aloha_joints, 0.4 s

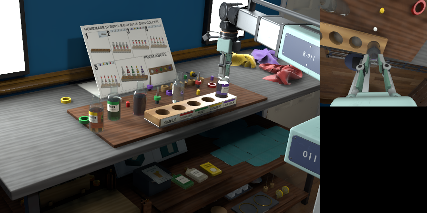R joints 112 92 109 117 0 -92 -37, -209 -635 145, 0 0 -100, -97 -25 0, 24. Torso joints 655. Base. Camera 900 277 588, -60 -69 -39, -77 64 5
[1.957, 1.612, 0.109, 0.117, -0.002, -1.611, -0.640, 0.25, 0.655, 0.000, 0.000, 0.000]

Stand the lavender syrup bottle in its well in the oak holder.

[1.957, 1.596, 0.108, 0.117, -0.002, -1.595, -0.640, 0.00, 0.655, 0.000, 0.000, 0.000]
